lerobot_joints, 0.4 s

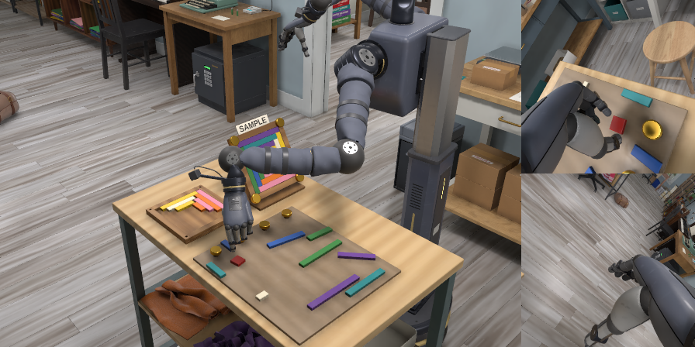R joints 111 11 -86 111 -104 97 -81, 438 54 341, 0 0 -100, 100 0 0, 96, tips 15 -12 123, 21 106 124, 4 106 125, -13 107 122, -28 104 102. L joints -47 48 64 83 30 -96 90, 83 780 72, 6 -6 -100, 73 -68 9, 18, tips 15 -24 124, 15 -71 125, 6 -43 74, -10 -40 66, -22 -39 59. Torso joints 727. Base. Camera -774 1639 992, 57 -65 -51, -76 -65 -2
{"right_j1.pos": 111.1, "right_j2.pos": 11.1, "right_j3.pos": -85.5, "right_j4.pos": 111.4, "right_j5.pos": -104.0, "right_j6.pos": 96.8, "right_j7.pos": -81.2, "right_grip.pos": 100, "right_thumb_x.pos": 14.9, "right_thumb_y.pos": -12.0, "right_thumb_z.pos": 123.1, "right_index_x.pos": 21.1, "right_index_y.pos": 105.6, "right_index_z.pos": 124.2, "right_middle_x.pos": 3.9, "right_middle_y.pos": 106.3, "right_middle_z.pos": 125.3, "right_ring_x.pos": -12.6, "right_ring_y.pos": 106.7, "right_ring_z.pos": 121.6, "right_little_x.pos": -28.2, "right_little_y.pos": 104.3, "right_little_z.pos": 102.2, "left_j1.pos": -46.7, "left_j2.pos": 48.1, "left_j3.pos": 64.2, "left_j4.pos": 82.8, "left_j5.pos": 29.6, "left_j6.pos": -96.0, "left_j7.pos": 90.2, "left_grip.pos": 19, "left_thumb_x.pos": 14.9, "left_thumb_y.pos": -23.5, "left_thumb_z.pos": 124.3, "left_index_x.pos": 15.2, "left_index_y.pos": -70.6, "left_index_z.pos": 125.2, "left_middle_x.pos": 6.2, "left_middle_y.pos": -43.1, "left_middle_z.pos": 73.6, "left_ring_x.pos": -10.1, "left_ring_y.pos": -40.1, "left_ring_z.pos": 65.8, "left_little_x.pos": -21.7, "left_little_y.pos": -38.8, "left_little_z.pos": 59.3, "t1.pos": 727.2, "forward.pos": 0.0, "left.pos": 0.0, "turn_left.pos": 0.0}

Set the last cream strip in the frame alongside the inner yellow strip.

{"right_j1.pos": 111.1, "right_j2.pos": 11.1, "right_j3.pos": -85.5, "right_j4.pos": 111.4, "right_j5.pos": -104.1, "right_j6.pos": 96.8, "right_j7.pos": -81.2, "right_grip.pos": 100, "right_thumb_x.pos": 14.9, "right_thumb_y.pos": -12.0, "right_thumb_z.pos": 123.1, "right_index_x.pos": 21.1, "right_index_y.pos": 105.6, "right_index_z.pos": 124.3, "right_middle_x.pos": 3.9, "right_middle_y.pos": 106.3, "right_middle_z.pos": 125.3, "right_ring_x.pos": -12.6, "right_ring_y.pos": 106.7, "right_ring_z.pos": 121.6, "right_little_x.pos": -28.2, "right_little_y.pos": 104.3, "right_little_z.pos": 102.2, "left_j1.pos": -47.2, "left_j2.pos": 51.0, "left_j3.pos": 69.6, "left_j4.pos": 62.2, "left_j5.pos": 25.7, "left_j6.pos": -95.0, "left_j7.pos": 95.0, "left_grip.pos": 19, "left_thumb_x.pos": 15.0, "left_thumb_y.pos": -23.0, "left_thumb_z.pos": 124.3, "left_index_x.pos": 15.5, "left_index_y.pos": -70.1, "left_index_z.pos": 125.1, "left_middle_x.pos": 6.2, "left_middle_y.pos": -43.2, "left_middle_z.pos": 73.8, "left_ring_x.pos": -10.2, "left_ring_y.pos": -40.0, "left_ring_z.pos": 65.8, "left_little_x.pos": -21.2, "left_little_y.pos": -38.6, "left_little_z.pos": 59.0, "t1.pos": 727.5, "forward.pos": 0.0, "left.pos": 0.0, "turn_left.pos": 0.0}
